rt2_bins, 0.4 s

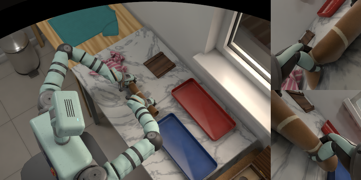R 553 58 27, -1 0 -100, 100 0 -1, 21, tips 13 20 104, 17 54 106, 4 53 105. L 553 249 27, 0 0 -100, -100 0 0, 30, tips 13 -17 105, 18 -60 106, 4 -60 106. Base. Camera 57 -646 1694, 26 44 -86, 82 -56 -4

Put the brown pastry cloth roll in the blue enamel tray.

0 128 128 172 128 128 128 195 128 127 128 128 128 128 128 128 128 128 128 172 128 128 128 206 128 128 128 128 128 128 128 128 128 128 128 128
